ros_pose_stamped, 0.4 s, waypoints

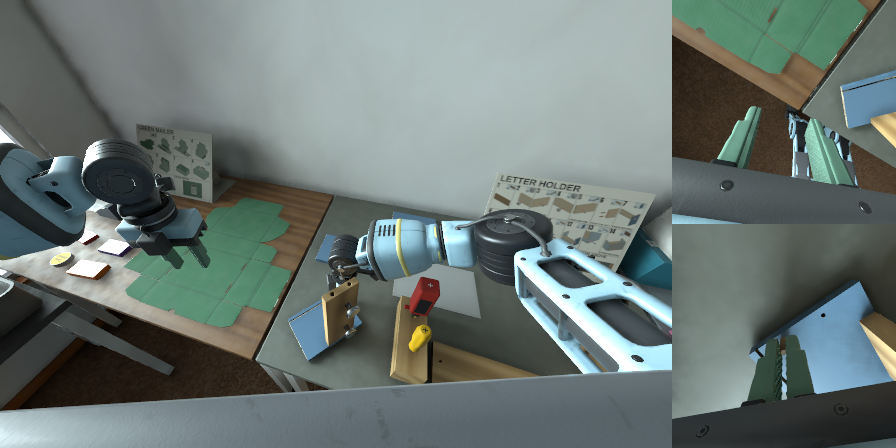R 445 -43 799, 0 0 -100, -99 -12 0, 6. L 408 275 1052, 1 0 -100, 0 -100 0, 44. Base. Head -3 45. Camera 123 -4 1423, 71 -4 -70, -5 -100 0
right_pose: {position: {x: 0.4450, y: -0.0428, z: 0.7992}, orientation: {x: -0.749, y: 0.663, z: -0.002, w: 0.000}}
right_gripper: {position: 0.0062}
left_pose: {position: {x: 0.4079, y: 0.2749, z: 1.0515}, orientation: {x: 1.000, y: 0.000, z: 0.004, w: 0.001}}
left_gripper: {position: 0.0439}
base: {forward: 0.0000, left: 0.0000, turn_left: 0.000}
head: {pan: -0.052, tilt: 0.778}

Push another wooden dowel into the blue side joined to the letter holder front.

right_pose: {position: {x: 0.4450, y: -0.0428, z: 0.7874}, orientation: {x: -0.749, y: 0.662, z: -0.003, w: 0.000}}
right_gripper: {position: 0.0001}
left_pose: {position: {x: 0.4087, y: 0.2751, z: 1.0518}, orientation: {x: 1.000, y: 0.000, z: 0.004, w: 0.001}}
base: {forward: -0.0001, left: 0.0001, turn_left: 0.000}
